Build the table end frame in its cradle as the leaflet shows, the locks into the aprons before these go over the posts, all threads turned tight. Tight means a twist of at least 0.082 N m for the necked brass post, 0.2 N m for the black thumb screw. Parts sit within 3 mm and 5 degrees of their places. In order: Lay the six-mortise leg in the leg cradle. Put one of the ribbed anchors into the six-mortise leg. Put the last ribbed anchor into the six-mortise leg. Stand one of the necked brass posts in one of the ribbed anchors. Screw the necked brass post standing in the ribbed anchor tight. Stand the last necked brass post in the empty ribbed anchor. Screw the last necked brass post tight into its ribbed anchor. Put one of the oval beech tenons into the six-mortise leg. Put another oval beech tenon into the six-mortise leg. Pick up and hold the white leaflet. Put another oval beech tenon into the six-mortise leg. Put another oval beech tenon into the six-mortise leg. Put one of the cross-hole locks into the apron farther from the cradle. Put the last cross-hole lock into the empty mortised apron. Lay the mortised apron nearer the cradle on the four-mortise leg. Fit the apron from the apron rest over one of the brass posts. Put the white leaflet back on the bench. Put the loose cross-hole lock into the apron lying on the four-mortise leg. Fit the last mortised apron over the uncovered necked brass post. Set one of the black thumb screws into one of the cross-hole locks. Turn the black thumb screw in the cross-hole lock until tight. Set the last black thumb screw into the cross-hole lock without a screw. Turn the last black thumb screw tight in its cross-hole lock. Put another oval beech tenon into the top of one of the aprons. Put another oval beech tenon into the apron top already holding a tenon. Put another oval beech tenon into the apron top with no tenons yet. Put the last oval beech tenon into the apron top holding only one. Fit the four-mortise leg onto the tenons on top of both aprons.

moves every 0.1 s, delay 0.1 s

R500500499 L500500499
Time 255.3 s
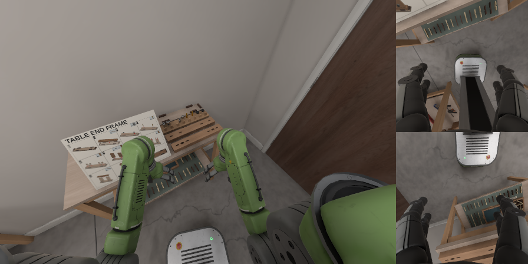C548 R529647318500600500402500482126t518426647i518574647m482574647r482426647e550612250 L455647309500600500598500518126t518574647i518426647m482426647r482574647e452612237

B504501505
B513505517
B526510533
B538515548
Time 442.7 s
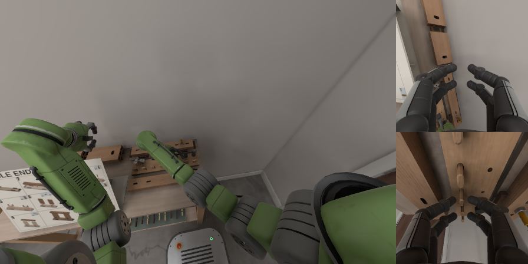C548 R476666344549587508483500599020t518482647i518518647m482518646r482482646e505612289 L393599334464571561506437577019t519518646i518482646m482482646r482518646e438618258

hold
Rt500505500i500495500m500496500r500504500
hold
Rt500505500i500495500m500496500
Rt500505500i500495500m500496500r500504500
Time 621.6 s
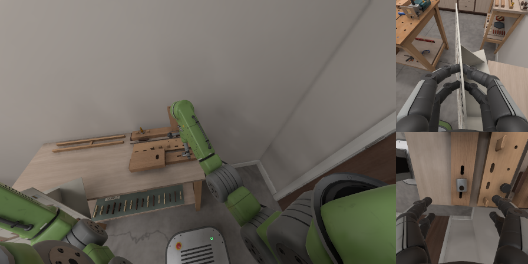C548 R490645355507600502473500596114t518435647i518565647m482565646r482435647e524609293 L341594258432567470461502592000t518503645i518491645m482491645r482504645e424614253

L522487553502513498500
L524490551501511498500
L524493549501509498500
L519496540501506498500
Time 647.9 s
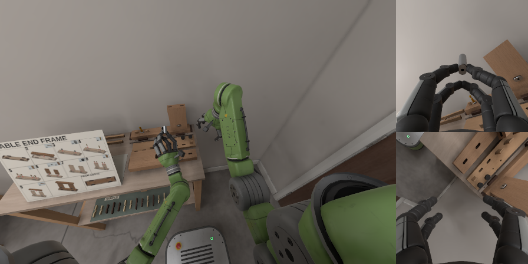C548 R518621362484595525421472555084t519446647i518546647m482546647r482452647e542606285 L459616349460465585564556553009t519513646i518488646m482496645r482505645e448641228

R557534491495512494500t500509500i500488500m500488500r500512500 L486507500514497455500
R557532489495512494500t500509500i500488500m500488500r500512500e512509485 L487507500513496455500
R557532486495513494500t500509500i500488500m500488500r500512500 L488507500512494455500
R557530483496513494500t500511500i500488500m500488500r500512500 L489507501512493455500
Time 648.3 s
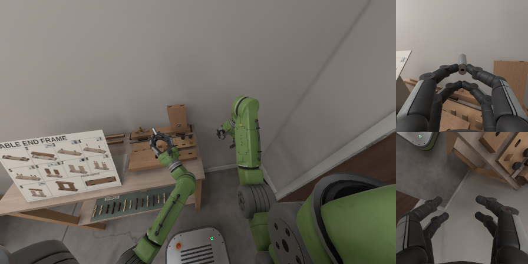C548 R542636359495598520431482570060t519457647i518532647m482533647r482466647e548611279 L452620350439482577579496561009t519513646i518488646m482496645r482505645e452641235

R557530480496513496500t500512500i500489500m500489500r500513500 L490507501511493455500
R557527478497512497500t500512500i500495500m500495500r500506500 L491507502510492455500
R556525476499512498500t500512500i500496500m500496500r500506500 L491508502509491455500
R555523474500512498500t500506500r500502500 L491507502509490455500
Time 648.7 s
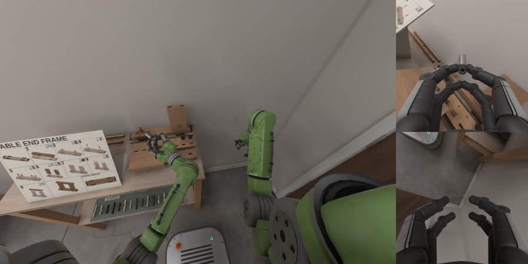C548 R566648352503599515444489582033t519471647i518520647m482520647r482479647e552617273 L448624350430513570551441562009t519513646i518488646m482496645r482505645e456640242

R548519476501510498500t500503499i500492498m500492498r500509498 L492508501508488455500
R537513481501507498500t500502500i500499500m500499500r500501500 L492508500507486456500
R522507488501505499500i500499499m500499499r500502499 L493510499507483457500
R509503495t500505499i500496499m500496499r500504499 L493510499506481458500
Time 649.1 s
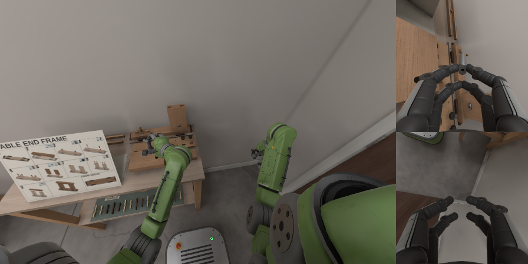C548 R586656343506599515455489589022t519477646i518515646m482515646r482485646e554622267 L445629351438548563494418556009t519513646i518488646m482496645r482505645e458637250

Rt500504500i500502500m500502500r500498500 L494510498505479458500
Rt500503499i500498499m500498499r500502499 L496508496504477459500
Rt500501501i500504501m500504501r500496501 L498508495503474461500
Rm500502501 L499507495501473462500
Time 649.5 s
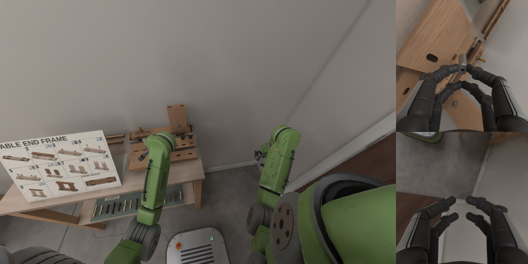C548 R589657342507599516457489590018t519482646i518516646m482516646r482485646e555623266 L443634350458574553434436538009t519513646i518488646m482496645r482505645e456635257

L500506496500472464500
L500506496499471465500
R500499499 L501508496498475471500
L501508497498482479500
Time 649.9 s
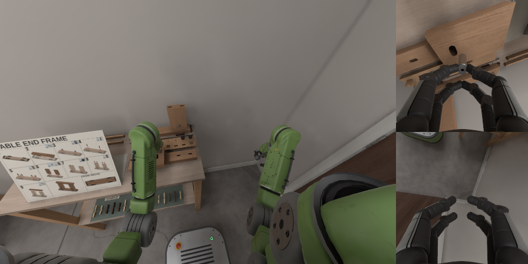C548 R589657342507599516457489590020t519482647i518518646m482518646r482482647e555623266 L444638349483589542402480503009t519513646i518488646m482496645r482505645e453632264

L500507498498489488500
L500503498499495495500
L500501498
hold
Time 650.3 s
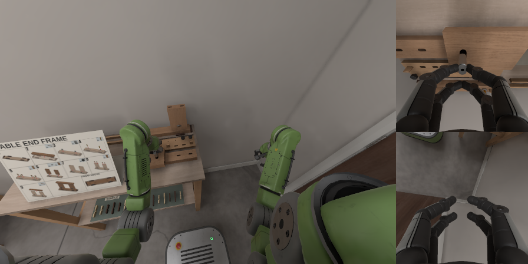C548 R589657342507599516457489590020t519482647i518518646m482518647r482482647e555623266 L445641348495592538401501484009t519513646i518488646m482496645r482505645e451633265

hold
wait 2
R499499499 L498499500
hold
L499499499
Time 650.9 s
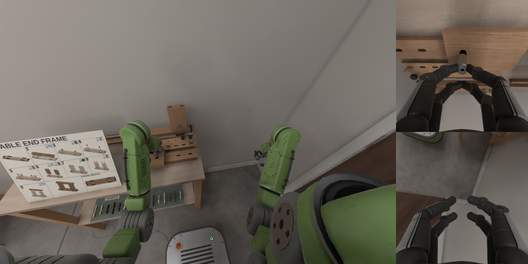C548 R589657342507599516457489590020t519482647i518518646m482518647r482482647e555623266 L445641348494592538401500484009t519513646i518488646m482496645r482505645e450633265

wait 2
L500502498500499500500
L500504498
L500505499500499500500
L500505499i501539475r500464474
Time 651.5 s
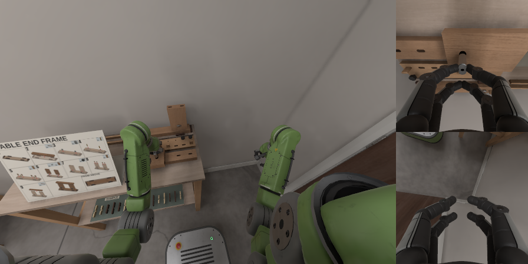C548 R589657342507599516457489590020t519482647i518518646m482518647r482482647e555623266 L445642348494592538401500483009t519513646i518488646m482496645r482505645e450633265

L500506499
L500505499
L500505499
L499505499
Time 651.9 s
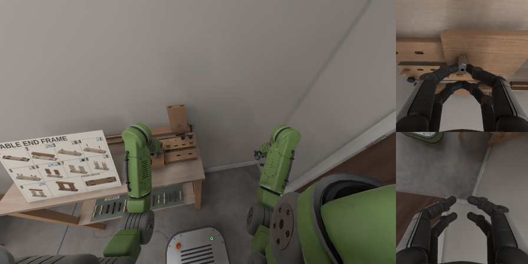C548 R589657342507599516457489590020t519482647i518518646m482518647r482482647e555623266 L445645348494593537401500483009t519513646i518488646m482496645r482505645e451635264

hold
L500502499
hold
hold
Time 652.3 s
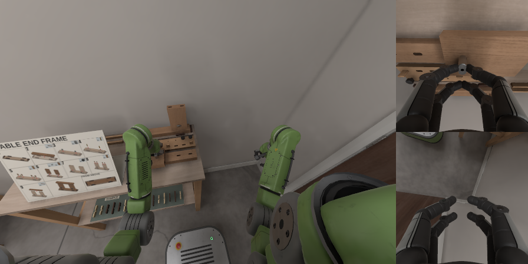C548 R589657342507599516457489590020t519482647i518518646m482518647r482482647e555623266 L445646348494593537401500483009t519513646i518488646m482496645r482505645e451635264

L500503498t500478489i501531483m500528482r500471482
L500507499t500492497i500512496m500511495r500489495
L500508499t500501500i500500501m500499500r500501500
L499505499t500501500i500499500
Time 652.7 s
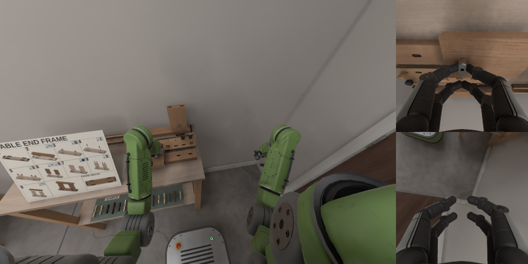C548 R589657342507599516457489590020t519482647i518518646m482518647r482482647e555623266 L445648348494593537401500483011t519514646i518487647m482495645r482506645e451636263

Lt500502499i500499499m500499499r500501499
Lt500502499i500499498m500499499r500501499
L500497499t500505500i500495499m500493500r500507500
L500493499t500511501i500489500m500484501r500516501
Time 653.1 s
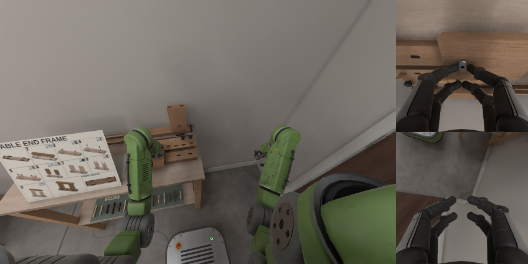C548 R589657342507599516457489590020t519482647i518518646m482518647r482482647e555623266 L445649348494593537401500483015t519517645i518485646m482493645r482508645e451637262

L500488499t500516501i500484501m500478502r500521502
L500485498500501501500t500519500i500482500m500477501r500523501
L504480497500509507500t500519500i500481500m500478500r500522500
L510478495500520513500t500519500i500481500m500479500r500521500
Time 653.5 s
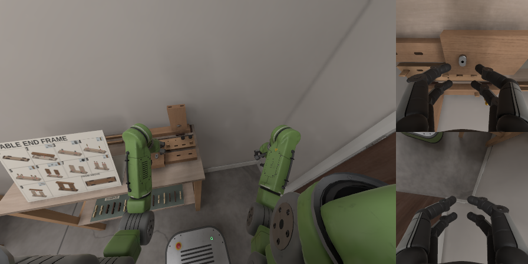C548 R589657342507599516457489590020t519482647i518518646m482518647r482482647e555623266 L445644348493592538401499485051t519535646i518468647m482470646r482530647e451635264

L518482495498530516500t500518500i500481500m500480500r500520500
R500499499 L525489496495536517500t500518500i500481500m500480500r500519500
L530494496492539514500t500515501i500481500m500481500r500519500
L531497496491540512500t500512500
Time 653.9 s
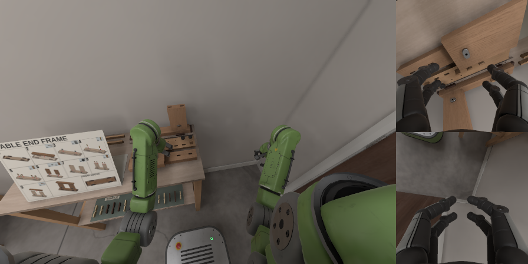C548 R589657342507599516457489590020t519482647i518518646m482518647r482482647e555623267 L453638346489592537407477529097t519558647i518446647m482446647r482554647e454630264

L529499495492541512500t500505500
L528500494494541512500t500501500
L528501493494541509500t500498500
L529502491491540505500
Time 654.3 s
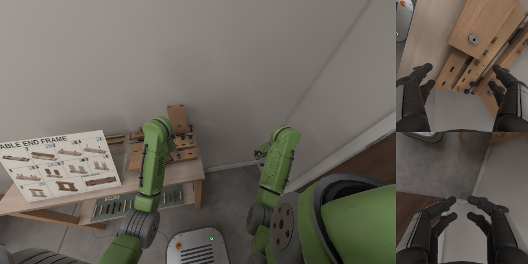C548 R589657342507599516457489590020t519482647i518518646m482518647r482482647e555623266 L465638344493595532443470577114t519566647i518436647m482436647r482564647e457624264

L527502489486533497500
L523501487482523490500
L516497488484513487500
L509495491488505489500
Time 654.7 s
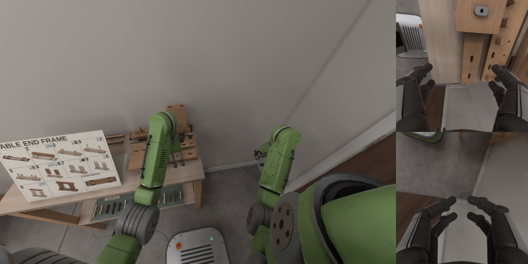C548 R589657342507599516457489590020t519482647i518518646m482518647r482482647e555623267 L477639340509599512480490597112t519564647i518436647m482436647r482564647e458616266

Re500501500 L503495494493501493500e496478499
Le498488499
hold
hold
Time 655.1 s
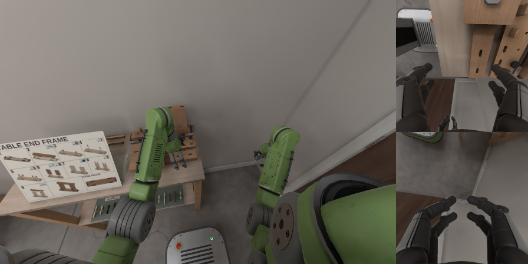C548 R589658342507599516457489590020t519482647i518518646m482518647r482482647e555624267 L479639338517598503481500598112t519564647i518436647m482436647r482564647e457608266

B500501500
B503508500
L499500499 B507521500
B512536500
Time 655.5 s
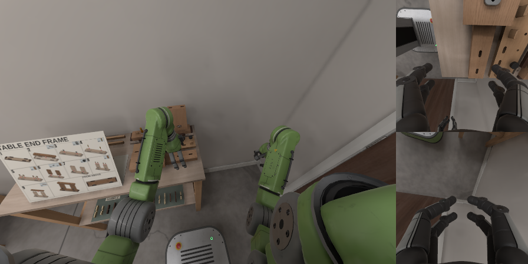C548 R588658342506599516457488590020t519482647i518518646m482518647r482482647e554624267 L478638338517598503481500598112t519564647i518436647m482436647r482564647e456608266

B515548501
B517556501
B518558501
L501499499 B518555500
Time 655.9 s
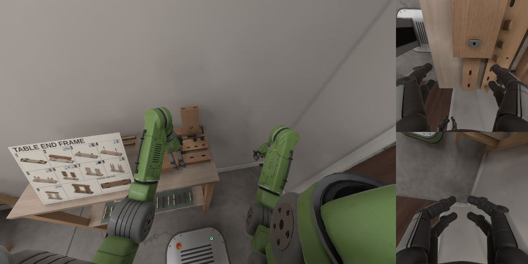C548 R588658342507599516457489590020t519482647i518518646m482518647r482482647e558624266 L478639338518598503481500598112t519564647i518436647m482436647r482564647e459608266

B515546500
B511534500
B506519500
hold
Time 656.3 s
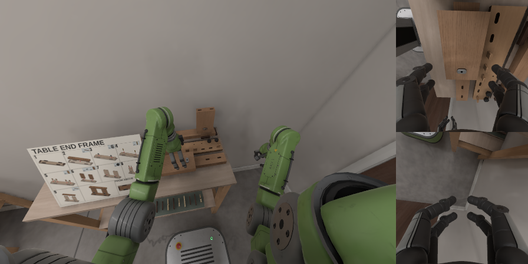C549 R590658342507598516457489590020t519482647i518518646m482518647r482482647e558624266 L480639338518598503481500598112t519564647i518436647m482436647r482564647e460608266

hold
hold
hold
hold
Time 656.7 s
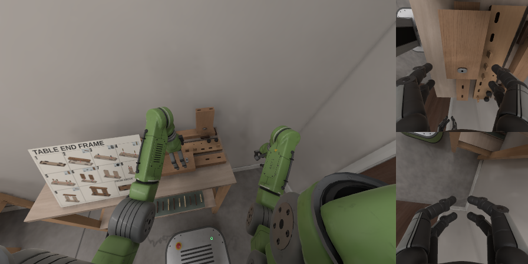C548 R588658342507599516457488590020t519482647i518518646m482518647r482482647e553624267 L478638338517598503481500598112t519564647i518436647m482436647r482564647e455608267

hold
hold
hold
hold
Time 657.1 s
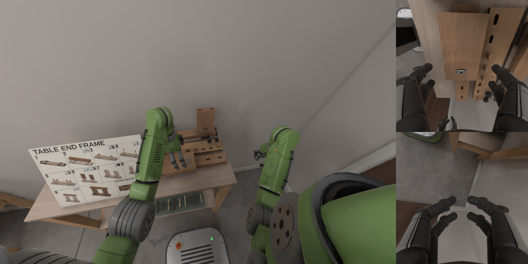C548 R589658342507599516457489590020t519482647i518518646m482518647r482482647e555624266 L479639338518598503481500598112t519564647i518436647m482436647r482564647e457608266

L500500501506507505500
L498502504511513508500
L498507504509510506500
L499511502
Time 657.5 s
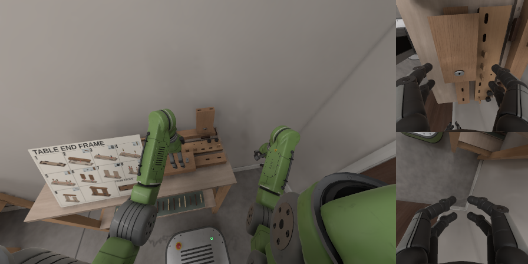C548 R589658342507599516457489590020t519482647i518518646m482518647r482482647e555624267 L478639340511599511493490599112t519564647i518436647m482436647r482564647e457610265

L500513498500499499500e499506497
L502513495497496497500e498503497
L502509493493493495500e498498501
L501505493491490494500
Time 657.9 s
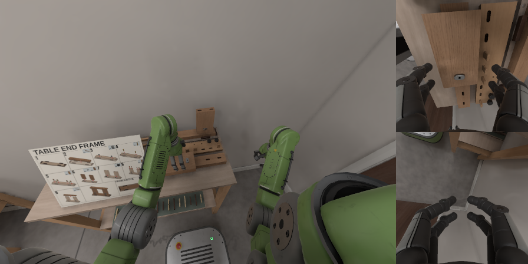C548 R589659342507599516457489590020t519482647i518518646m482518647r482482647e555624267 L479645339513599509490492599112t519564647i518436647m482436647r482564647e457614263

L500501496493493496500
L500501497497497498500
hold
L499499499
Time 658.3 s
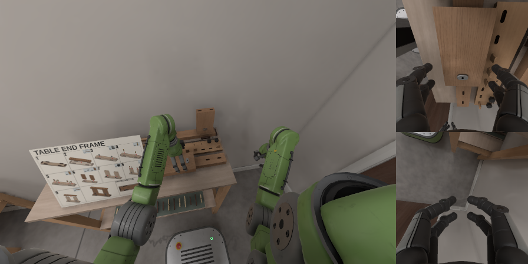C548 R589659342507599516457489590020t519482647i518518646m482518647r482482647e555625266 L479647337517598503482501598112t519564647i518436647m482436647r482564647e457613265

L499500499
L498506500
L497513500501500500500
L498519500
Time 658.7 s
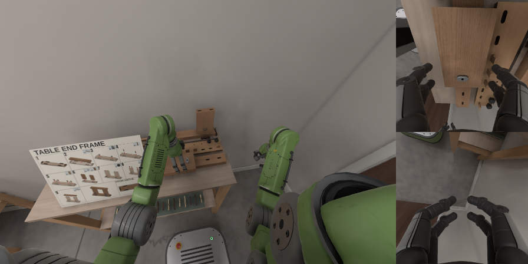C548 R589659342507599516457489590020t519482647i518518646m482518647r482482647e555625266 L479648338517598503482500598112t519564647i518436647m482436647r482564647e456614265

L498522500e499512496
L499520499e499510497
L499515498e499508497
Le500505499
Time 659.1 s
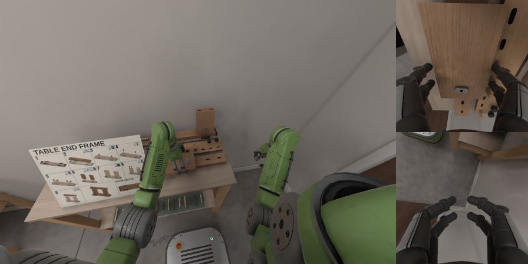C548 R589658342507599516457489590020t519482647i518518646m482518647r482482647e555624266 L478656338517598503482500598112t519564647i518436647m482436647r482564647e456618263

L499501499
hold
hold
Lt500495500i500504500m500505500r500495500
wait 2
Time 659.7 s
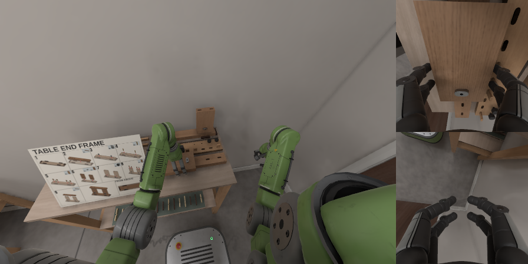C548 R589658342507599516457489590020t519482647i518518646m482518647r482482647e555624267 L478657338517598504482500598111t519563647i518436647m482437647r482564647e456619263

Lt500498500i500504500m500505500r500495500
L500500499i500504500m500505500r500495500
Lt500503500m500505500r500500499
Lt500501500i500501500m500502500r500498500
Lt500488501i500519501m500520501r500479501
Lt500473500i500538498m500539498r500460498
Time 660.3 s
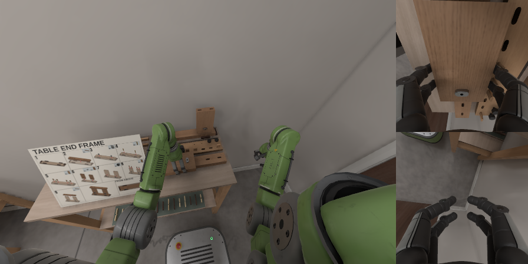C548 R589658342507599516457489590020t519482647i518518646m482518647r482482647e555624267 L478657338517598504482500598103t519561647i518442647m482442646r482560646e456619263

Lt500464498i500551493m500552492r500447493
L500498499t500466498
L500496499
L500493499
L499488499
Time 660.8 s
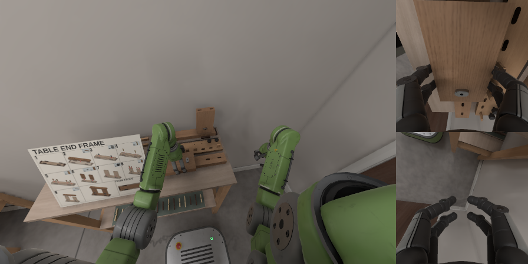C548 R589658342507599516457489590020t519482647i518518646m482518647r482482647e555624266 L479656338517598503482500598097t519557647i518444647m482444647r482557646e456619263

L496483504504506501500
L492477512510516501500
L488475522517525504500
L485476529523530507500
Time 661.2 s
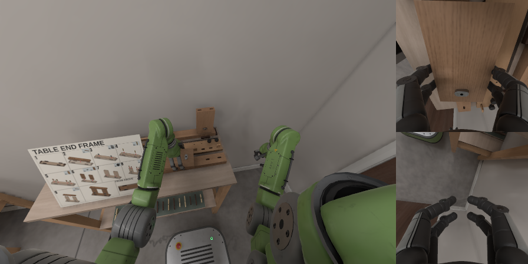C548 R589658342507599516457489590020t519482647i518518646m482518647r482482647e555624266 L477650341517598510497491599097t519557647i518444647m482444647r482557646e456616264

L484476533527531512500
L483472535530528517500
L482470534531523523500
L481470533531517528500
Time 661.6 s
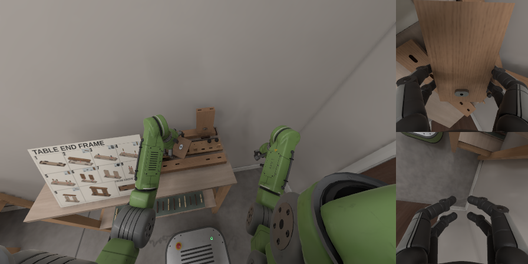C549 R589658342507599516457489590020t519482647i518518646m482518647r482482647e555624266 L470640356509591540541460582097t519557647i518444647m482444647r482557646e455617263

L481473532531513531500
L482477531530511532500
L483482529528511534500
L484484527527513535500
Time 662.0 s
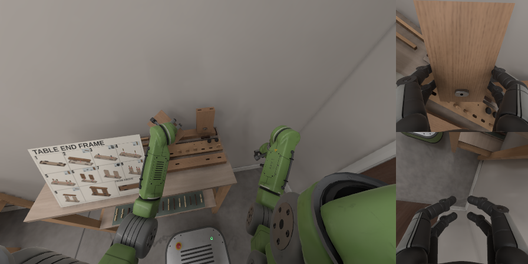C548 R589658342507599516457489590020t519482647i518518646m482518647r482482647e555624266 L461629371484566574574458553097t519557647i518444647m482444647r482557646e456623259

L486487524525515535500
L485490519523516534500
L487497513519514529500
L490505506513509520500
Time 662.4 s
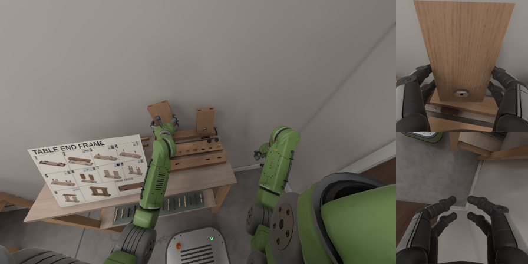C548 R589658342507599516457489590020t519482647i518518646m482518647r482482647e555624266 L455624382479529593596488525097t519557647i518444647m482444647r482557646e455630252

L494507502508505511500
L497503500504502505500
L499499499
hold
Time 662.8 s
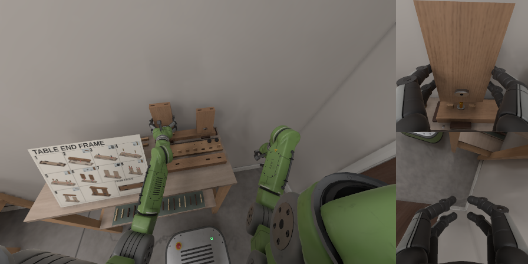C548 R589658342507599516457489590020t519482647i518518646m482518647r482482647e555624266 L453626383482517597598500518097t519557647i518444647m482444647r482557646e454633248

hold
L499500498
L499502499
L499503499
L500503499
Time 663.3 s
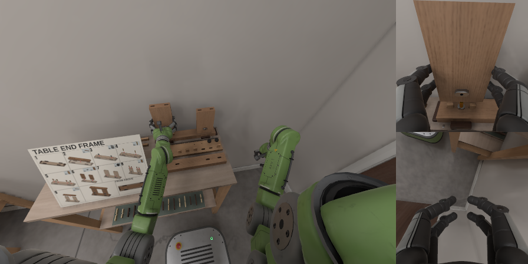C548 R589658342507599516457489590020t519482647i518518646m482518647r482482647e555624266 L453628384482517597598500519097t519557647i518444647m482444647r482557646e454634248

L500504498
L500505498
L500507498
L500509499
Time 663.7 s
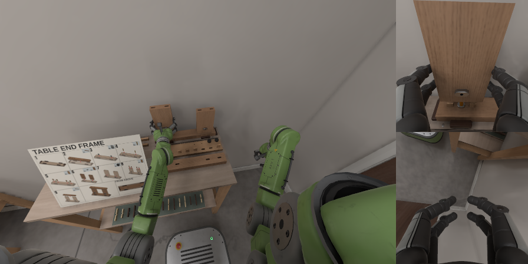C548 R589658342507599516457489590020t519482647i518518646m482518647r482482647e555624266 L453630383482517597598500519097t519557647i518444647m482444647r482557646e453634248

L500509499
L499509499
L499510498
L500510498
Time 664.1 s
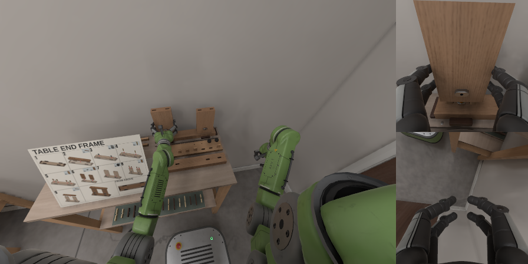C548 R589658342507599516457489590020t519482647i518518646m482518647r482482647e555624266 L453635384482517597598500519097t519557647i518444647m482444647r482557646e453635247

L500510499
L500510499
hold
L500500498
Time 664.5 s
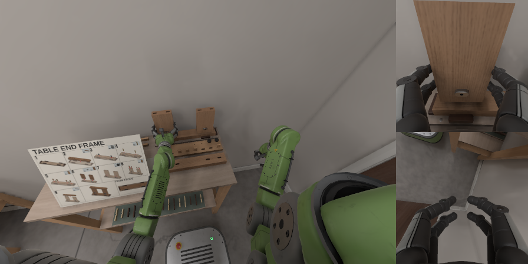C548 R589658342507599516457489590020t519482647i518518646m482518647r482482647e555624266 L453639384482517597598500519097t519557647i518444647m482444647r482557646e453636247

hold
hold
hold
hold
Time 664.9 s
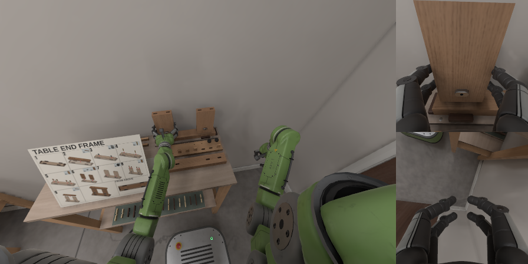C548 R589658342507599516457489590020t519482647i518518646m482518647r482482647e555624266 L453639383482517597598500519097t519557647i518444647m482444647r482557646e453636247

L499498499
hold
hold
hold
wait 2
